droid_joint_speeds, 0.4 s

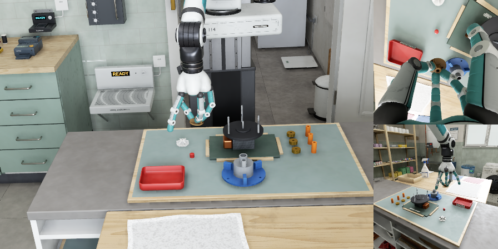R joints 14 48 80 0 52 -69, 673 -145 180, -1 1 -100, 57 82 0, 12, tips 0 -14 145, 90 -29 145, 10 14 145, -7 9 144, -90 -29 145. Torso joints 834. Base. Camera 2062 -191 849, -90 1 -44, 4 100 -6

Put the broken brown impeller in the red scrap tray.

[0.23, 0.70, -1.00, 0.01, 0.29, -0.51, 1.00, 0.000, 0.000, 0.000, 0.000, 0.000, 0.000, -0.001, -0.003, -0.003, 0.003, -0.001, -0.002, 0.000, 0.000, 0.000, 0.000, 0.000, 0.000, 0.000]
